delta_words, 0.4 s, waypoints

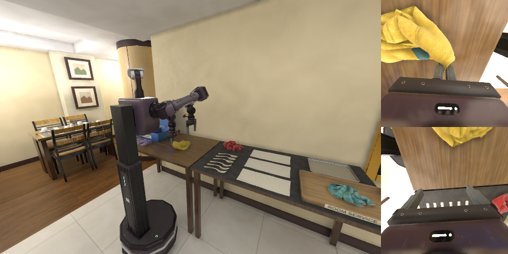R -1 414 1345, -1 100 0, 55 0 83, 110. L -210 571 1448, -3 100 -5, -55 -6 -83, 6. Base. Camera 656, -1 26 96, 100 3 0

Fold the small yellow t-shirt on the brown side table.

R left 1 down 1 tipaway 0 L left 32 down 40 near 50 tipnear 4 tipleft 3 open 1 B500501500
